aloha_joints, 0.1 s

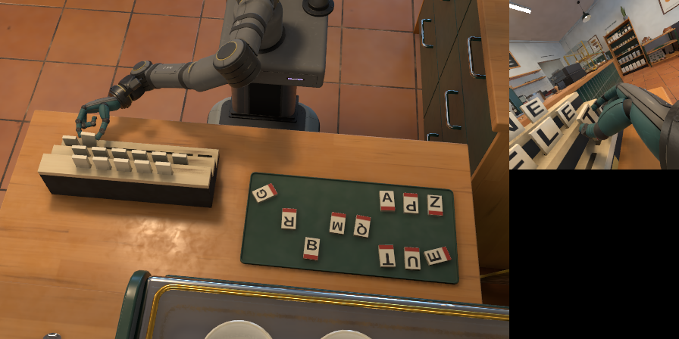R joints -2 82 -58 116 11 -76 136, 430 -382 80, 98 -2 -19, 0 -99 13, 18, tips 12 17 104, 12 59 105, 5 38 53. Torso joints 519. Base. Camera 1227 117 1334, -51 -6 -86, -10 99 -1
[-0.027, 1.437, -1.015, 2.026, 0.194, -1.331, 2.372, 0.23, 0.012, 0.017, 0.104, 0.012, 0.059, 0.105, 0.005, 0.038, 0.053, 0.519, 0.000, 0.000, 0.000]

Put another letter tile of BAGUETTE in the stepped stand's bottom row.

[-0.025, 1.439, -1.014, 2.020, 0.195, -1.328, 2.371, 0.04, 0.013, 0.028, 0.102, 0.014, 0.049, 0.103, 0.005, 0.038, 0.052, 0.519, 0.000, 0.000, 0.000]
